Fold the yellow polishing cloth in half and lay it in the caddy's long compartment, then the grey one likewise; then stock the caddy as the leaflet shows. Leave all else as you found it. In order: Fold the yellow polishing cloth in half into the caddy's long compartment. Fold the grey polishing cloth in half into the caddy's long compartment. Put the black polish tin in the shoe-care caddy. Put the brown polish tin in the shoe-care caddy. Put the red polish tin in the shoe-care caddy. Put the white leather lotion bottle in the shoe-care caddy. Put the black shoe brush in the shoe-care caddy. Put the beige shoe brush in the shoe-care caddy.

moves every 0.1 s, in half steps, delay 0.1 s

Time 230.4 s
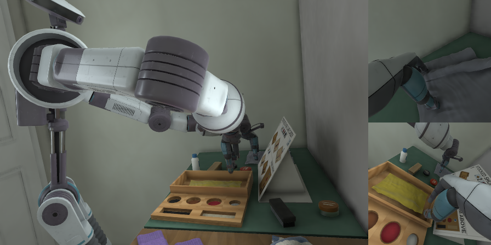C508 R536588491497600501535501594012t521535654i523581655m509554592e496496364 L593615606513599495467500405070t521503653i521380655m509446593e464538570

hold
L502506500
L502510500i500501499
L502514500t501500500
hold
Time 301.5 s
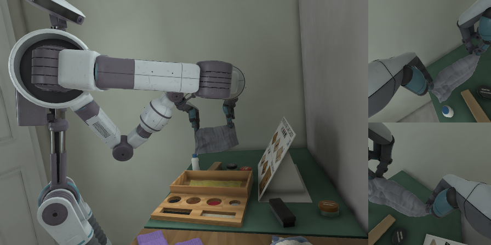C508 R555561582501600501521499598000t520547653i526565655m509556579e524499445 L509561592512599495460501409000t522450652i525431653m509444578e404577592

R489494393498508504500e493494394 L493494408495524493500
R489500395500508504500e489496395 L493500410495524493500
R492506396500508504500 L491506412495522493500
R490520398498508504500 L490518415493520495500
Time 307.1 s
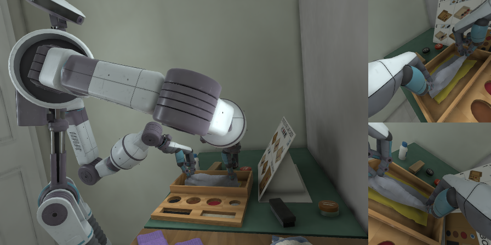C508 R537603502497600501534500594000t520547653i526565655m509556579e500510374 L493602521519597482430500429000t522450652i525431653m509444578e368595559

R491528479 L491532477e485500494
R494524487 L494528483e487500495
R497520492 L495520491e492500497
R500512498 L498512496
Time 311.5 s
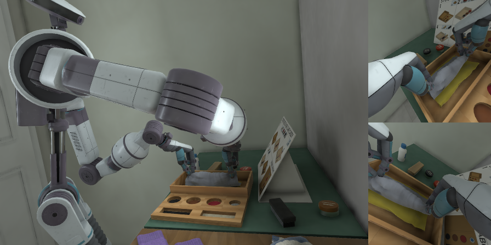C508 R538602504497600501534500594000t520547653i526565655m509556579e501509374 L494600523519597482430500429000t522450652i525431653m509444578e369594559

R489530473 L488532471e499494524
R491528479 L491532477e498496518
R494524487 L494528483e492500503
R497522492 L495524489e489502495
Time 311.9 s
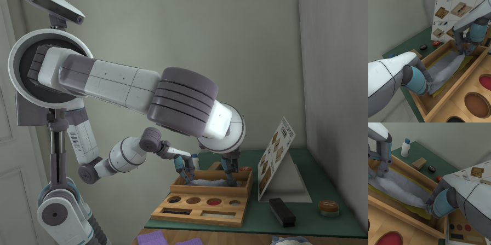C508 R535607498497600501534500594000t520547653i526565655m509556579e499510372 L492607517519597482430501429000t522450652i525431653m509444578e368594562

R502510496 L497512494e496500498
hold
R500500500 L500500500
hold
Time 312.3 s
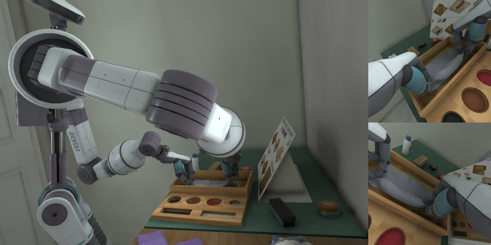C508 R535609497497600501534500594000t520547653i526565655m509556579e499510372 L491609516519597482430500429000t522450652i525431653m509444578e367594562

hold
R500496502t502507498i500491497m500499503 L500496502t500498499i500502499m500500502
R500494504t502497500i498505500m500498509 L500492504t499506501i499495501m500501505
R502492504t502491500i497517501m500500510 Lt499512501i498490501m500502511
R502492504t502490500i498515499m500498510 Lt499513502i498489502m500501507
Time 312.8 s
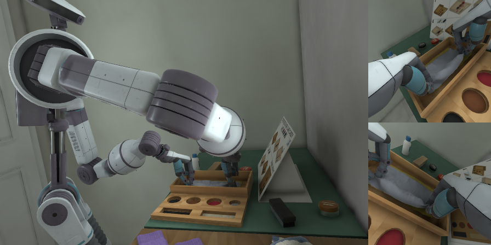C508 R535608498497600501534500594000t520545653i525566655m509554584e499510372 L491608516519597482430500429000t522453652i525429653m509445582e367594562

Rt501492500i499512499m500500507 Lt500509501i499493501
R500498502i500503499 Lt500503500m499500503
hold
Lm500500503
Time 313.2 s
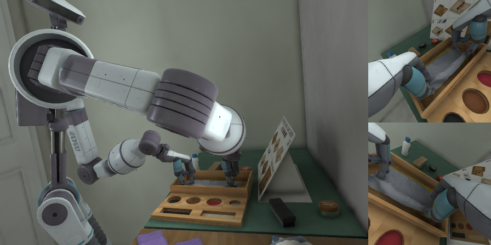C508 R536608498497600501534500594010t521537653i523580654m509554593e499510372 L491608516519597482430500429010t521463653i523420655m509446589e367594562

R500498500 L500498500m500500503
R497490494 L500490496
R495478489 L497478490
R494462485 L494460483
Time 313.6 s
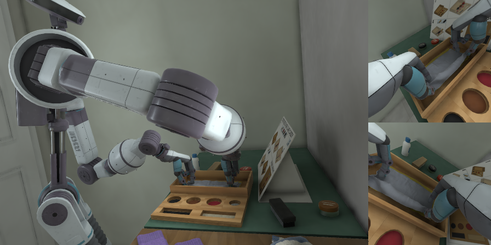C508 R535606498497600501534500594010t522536653i523580654m509554593e498509370 L491607516519597482430500429009t521463653i523420655m508446592e368594561

R494450483 L493446479e524502481
R494436487 L494432485e534500482
R497430492 L497428492e538500483
R498442500 L500440496e537500487
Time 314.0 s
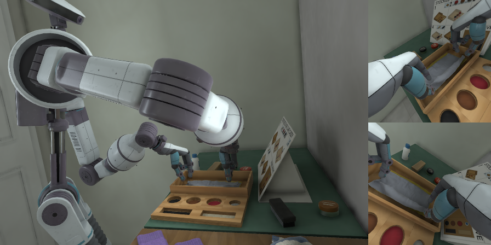C508 R534594495498600502534499594010t522536653i523580654m509554593e496502365 L490594512519597482430501429009t521463653i523420655m508446592e374594557

R500464502 L500462500
R502482502 L500482502
hold
L502500500
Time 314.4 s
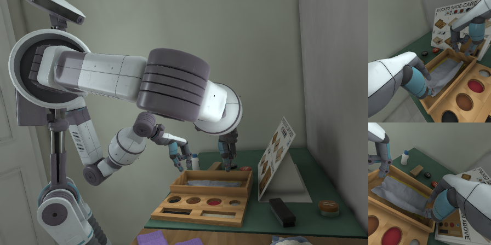C508 R534587495497600501534500594010t522536653i523580654m509554593e496501365 L490587512519597482430500429009t521463653i523420655m508446592e377594556

hold
R500500502
L500500500
hold
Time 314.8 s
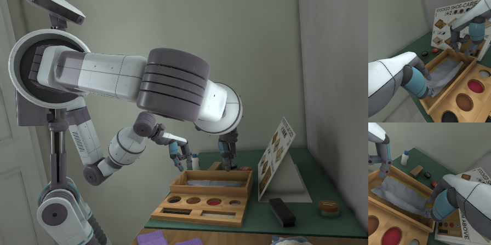C508 R534587495497600501534500594010t522536653i523580654m509554593e496501365 L490587512519597482430500429009t521463653i523420655m508446592e378594556

hold
hold
R505508505t500503500i500498500 L504508503t500498500i500503500
R510520513t500504500i500497500 L511520511t500496500i500505500
R517540522i500497500 L524540519
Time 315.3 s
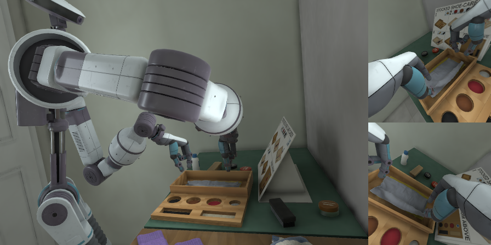C508 R535589496497600501534500594007t522538653i523578655m509554593e497502367 L491589513519597482430500429007t521461653i523422655m508446592e377594557

R524556529t499503500i500497500 L533556526t500496500i501505500
R526568529t500503500i501497500 L533568526t500497500e489496524
R523568525t500503500i501496500 L529570523t501497499i501505499e487496524
R512562513t500501500i500499500 L516562512t500501500i500501500e484498514
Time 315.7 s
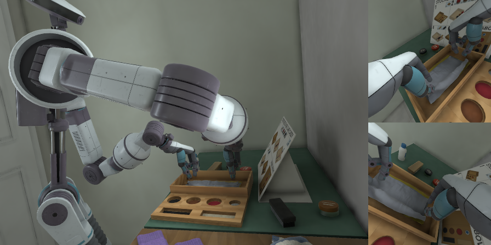C508 R540601502496600501534500594003t521542653i524575655m509554593e501507373 L497600518518597482430500429001t521457653i524427655m508446592e376594560

R502552500t501508498i501492498m500500497 L502550500t500501500i500501500e480500504
R494536485t500501500i500499500m499500500 L494536487t500495499i501505498m500500498
R491524477t500504499i500496499m500500499 L491526477t500501501i500499500m500500501
R491518477t499496501i499504501m500500502 L491520477t500501500i499500500m500500501
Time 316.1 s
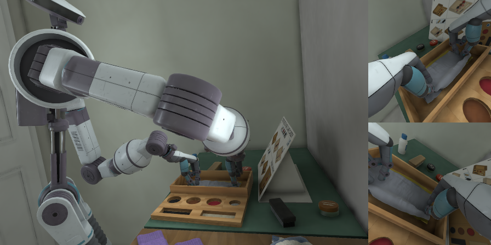C508 R540610501497600501534500594000t522546652i525571654m508554592e501512376 L498610517518597482430500429000t522455652i525431654m508446592e372594561

R492514481t500499500i499500500m500500501 L492514483t500498500i500502500m500500499
R497508490t501505499i501495499m500500497 L497506490t500500501i500499501m500499500
Rt501508498i501492498 Lt500499500i500501500
Rm500500496 Lt500497499i500503499m500500497
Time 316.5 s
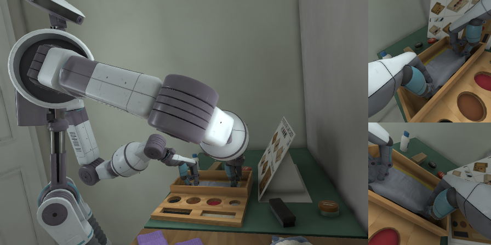C508 R539613498497600501534500594000t522549652i525567653m509555590e499513374 L496612514519597482430500429000t522454653i524430655m508445592e371594559

Rm500500496 Lt500497499i500503499
Rt500501500i500499500m500500496 Lt500499500i500501500m500500496
Rt500499501i500501501m500500496 Lt500501501m500500497
R502500498t500498501i500502501m500500496 Lt500502501i500498501
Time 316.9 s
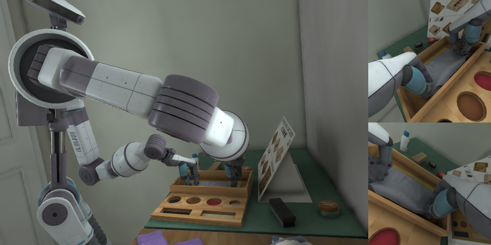C508 R539613498497600501534500594000t522550652i525567654m509555585e499513374 L496613514518597482430500429000t522452652i525432654m508445588e371594559

Rt500498501 L500502500m500501500
R502500498m500500499 Li500499500m500500502
Rt499498501i499502501m500500503
Rm500500504 Lm500500502
Rm500500505 Lm500500502
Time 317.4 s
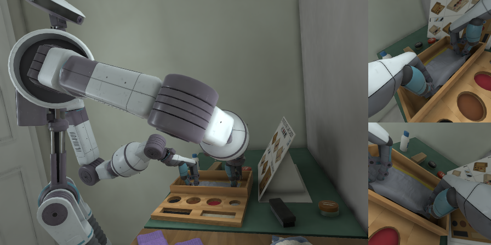C508 R539613497497600501534500594000t522548653i525568654m509555585e499512373 L496612514519597482430500429000t522452652i525431654m508446589e371594559

hold
R500502500m500500503
Rm500500502 Lm500500501
Rm500500502
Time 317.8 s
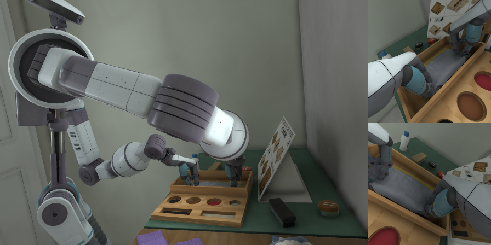C508 R539613497497600501534500594000t522548653i525569655m509554590e499512373 L496612514519597482430500429000t522452652i525431654m508446591e371594559

R500504500
Rm500500501 L502504498
Rm500500501
L500502500
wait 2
R500494500 L500494500
R500482500 L500482500
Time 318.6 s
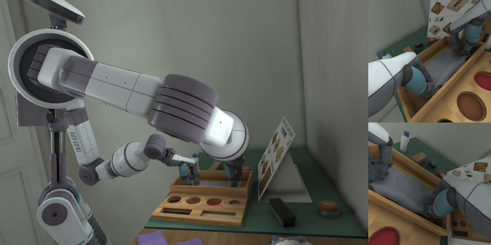C508 R539613497497600501534500594000t521548653i524569655m509554591e499512373 L496612514518597482430500429000t522453653i525431654m508446591e371595558

R500462500 L502462500
R500444500t500497500i500502500m500500502 L500444500t500503501i500497501m500500502
R494434499t500496500i500503500 L492434499e524498497
R494456499t500497500 L490456499t500502500
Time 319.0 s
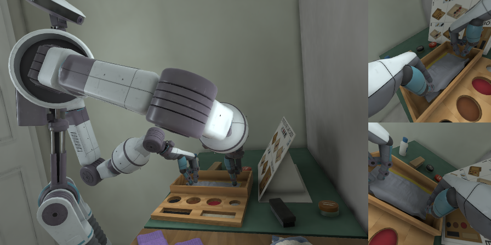C508 R538602497497600501534500594000t521545653i524571655m509554593e498508370 L496601513519597482430500429000t522455653i525429655m508446593e374594557

R498484500
hold
hold
R500500500
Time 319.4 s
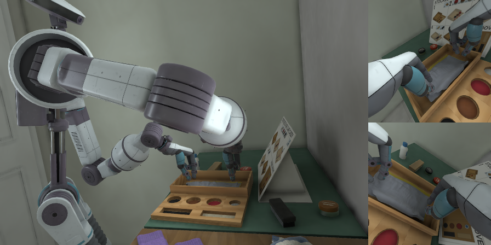C508 R538600497497600501534500594000t521544653i524572655m509554593e498507370 L495599513519597482430500429000t522456653i525428655m508446593e375594557

hold
R498490500 L496490500
R490456499 L484456502
R484428498 L474428503
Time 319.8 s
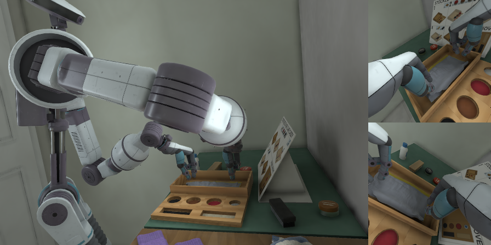C508 R537596497497600501534500594000t521544653i524572655m509554593e498506369 L494595514519597482430500429000t522456653i525428655m508446593e375595557

R486440498 L478440501e518498496
R490470497 L486470500e512500501
L496490500e506500499
Le504500498
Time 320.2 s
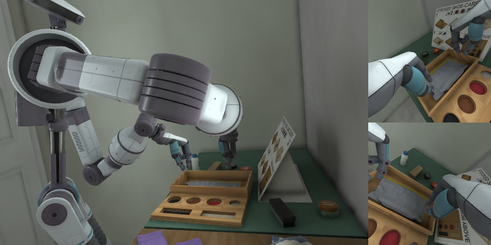C508 R535587497497600501534500594000t521544653i524572655m509554593e497503366 L490587514519597482430500429000t522456653i525428655m508446593e377594557

hold
hold
hold
hold
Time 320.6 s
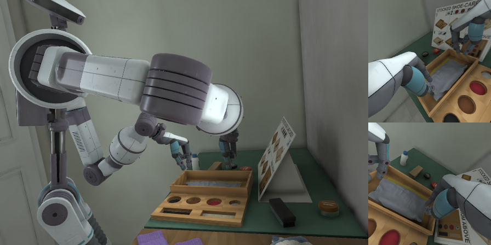C508 R535587497497600501534500594000t521544653i524572655m509554593e497502366 L491587514519597482430500429000t522456653i525428655m508446593e378594556

R500500500t500498501i499504501m500500501
Rt500485503i499519503m499502516
Rt500468503i502537503m498517541
Rt500453499i503545499m497554556
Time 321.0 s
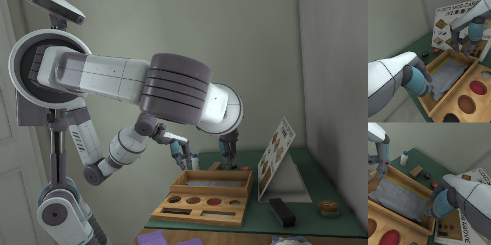C508 R535587497497600501534500594023t521530656i524591658m508556611e497502366 L491587514519597482430500429000t522456653i525428655m508446593e378594556

Rt501460497i506535496m498564543
Rt501473496i505523495m499553520
Rt500486497m500530503
Rm500515500
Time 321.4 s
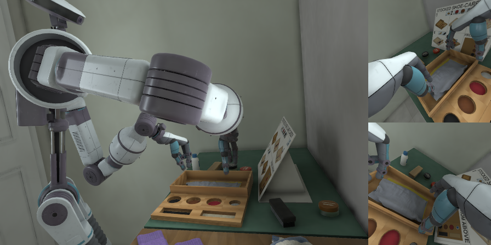C508 R535587497497600501534500594116t522489653i530629654m505622655e497502366 L491587514519597482430500429000t522456653i525428655m508446593e377594556

hold
Rt500501501i500498501m500499500
R501500508500502500500t500509501i500492501m500494500 L499498506
R505500522500506500500t500512501i500488501m500490500 L500498518
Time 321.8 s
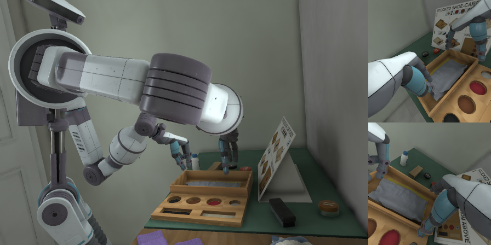C508 R535587497497600501534500594119t521487652i530629654m505628654e497502366 L491587514519597482430500429000t522456653i525428655m508446593e377594556

R508502545498514500500t500511501i500488500m500489500 L499496542500500502500
R513502573498520500500t500509501i500490500m500489500 L500494566502502504500e495492545
R517502595500526498500i500490500m500489500 L498492587504502503500e495488559
R519502607500530498500i500489500m500489500 L500490599504502503500e492486565
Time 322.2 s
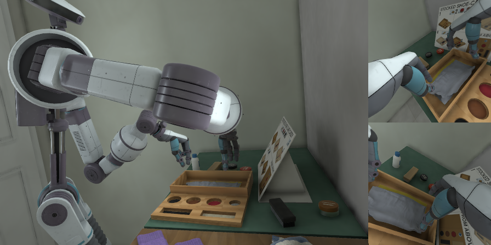C508 R538587511497600501547500588090t521502655i530612655m506613654e504509378 L490585527517597484429500430000t522456653i525428655m508446593e376593565

R517506609498532498500t500501498i500489500m500489500 L498490601505502505500e488484566
R519502610500532496500t500504499i500495500m500495500 L498488601505502505500e488480566
R519502610500532496500t500508499i500495500m500495500 L498488601504502503500e486478566
R517504609500532496500t500510500m500496500 L496490601504500503500e484478564
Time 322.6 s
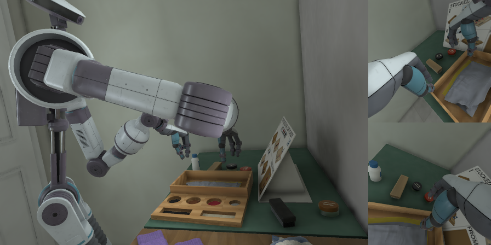C508 R542588535498600501567501574076t521506653i530602655m506604654e512518401 L490583549513598487428500431000t522456653i525428655m508446593e373589580

R519502610498532496500t500499500i500499500m500499500 L496490603505500505500e483476562
R521502610498530496500t500505500i500495500m500496500 L498490603505502505500e483472560
R518520603500528498500t500501500i500499500m500499500 L498490601504502503500e481472561
R515548587500526498500t500504500i500501500 L498490601504502503500e479472559
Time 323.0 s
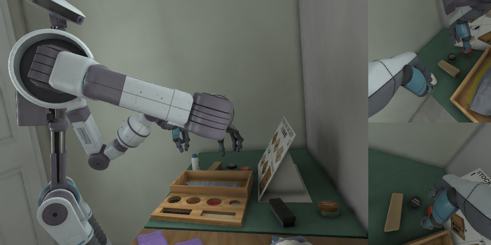C508 R546589555499600500580501560069t521511653i530599655m506600654e515523420 L489581569510599489427500431000t522456653i525428655m508446593e371585590

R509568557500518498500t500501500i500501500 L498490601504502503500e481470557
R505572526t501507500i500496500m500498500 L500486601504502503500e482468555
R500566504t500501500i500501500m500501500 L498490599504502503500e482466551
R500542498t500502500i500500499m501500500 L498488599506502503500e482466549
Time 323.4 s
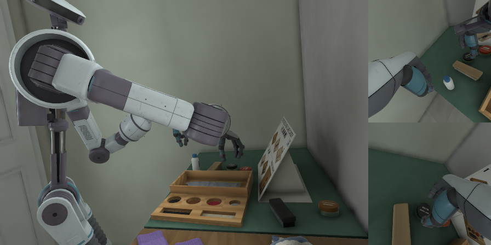C508 R548604565499600500586501551062t522516653i530597655m506599654e512533437 L489579594506600492426499433000t522456653i525428655m508446593e366576605

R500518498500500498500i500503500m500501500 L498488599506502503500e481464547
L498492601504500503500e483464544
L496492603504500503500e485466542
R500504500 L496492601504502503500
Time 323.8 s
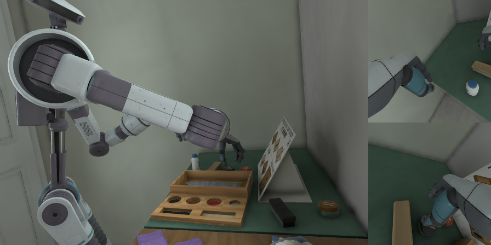C508 R548607565499600500586501551064t521515653i530600655m506600654e512534438 L488576616503600496425500433000t522456653i525428655m508446593e362569615

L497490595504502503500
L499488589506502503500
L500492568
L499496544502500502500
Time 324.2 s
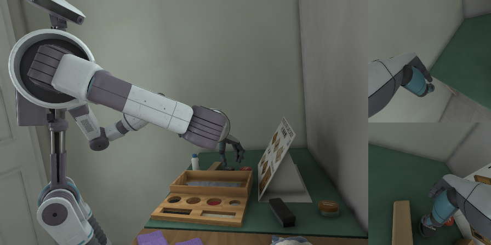C508 R548607565499600500586501551064t521515653i530600655m506600654e512534438 L487574635500600499424500435000t522456653i525428655m508446593e360563622

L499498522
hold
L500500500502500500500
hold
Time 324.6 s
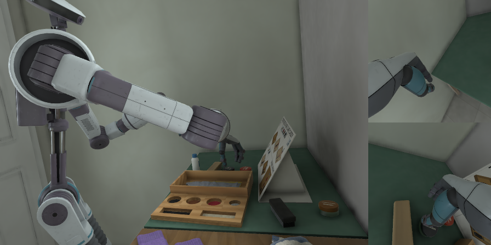C508 R548607565499600500586501551064t521515653i530600655m506600654e512534438 L487574638500600500424500435000t522456653i525428655m508446593e360562623

hold
R497500494
R492500485500498500500
R484500470500496500500
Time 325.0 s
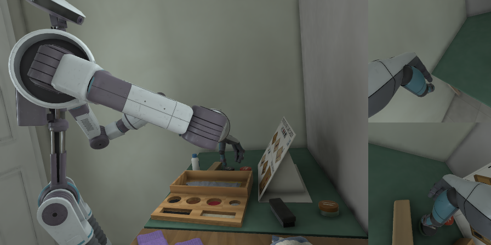C508 R547607564500600500586501551064t521515653i530600655m506600654e512534436 L487574638500600500424500435000t522456653i525428655m508446593e360562623

R477500456500496500500
R476500455500496500500e498494452
R482500466
R492500483500498500500
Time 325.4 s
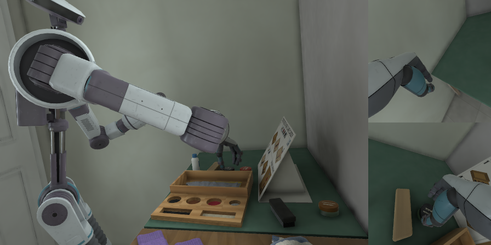C508 R543607556500600500584500554064t521515653i530600655m506600654e511534428 L487574638500600500424500435000t522456653i525428655m508446593e360562623

R495504495
hold
hold
hold
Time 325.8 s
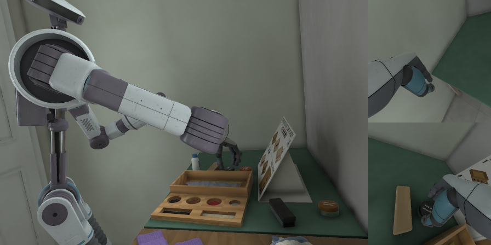C508 R542607555500600500584500554064t521515653i530600655m506600654e511533426 L487574638500600500424500435000t522456653i525428655m508446593e360562623

R500502500
R500508502
R500512504
R500512504
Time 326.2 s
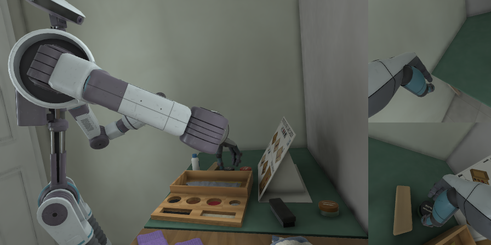C508 R542608555500600500584500554064t521515653i530600655m506600654e511534426 L487574638500600500424500435000t522456653i525428655m508446593e360562623

R500510502
R500510500
R500512500
R500512500
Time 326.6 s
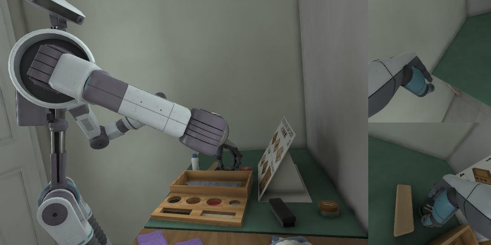C508 R542610555500600500584500554064t521515653i530600655m506600654e510535427 L487574638500600500424500435000t522456653i525428655m508446593e360562623

R500512500
hold
hold
hold
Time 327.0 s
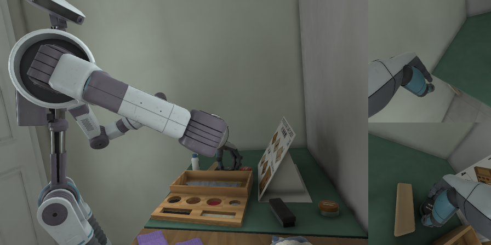C508 R542612555500600500584500554064t521515653i530600655m506600654e510536427 L487574638500600500424500435000t522456653i525428655m508446593e360562623

Rt500502500i500498500m500498500
Rt500506500i500494500m500495500
Rt500509500i500491500m500491500
Rt500499500i500489500m500490500
Rt500501500i500500499m500501500
Rt500508498i500499499m500502499
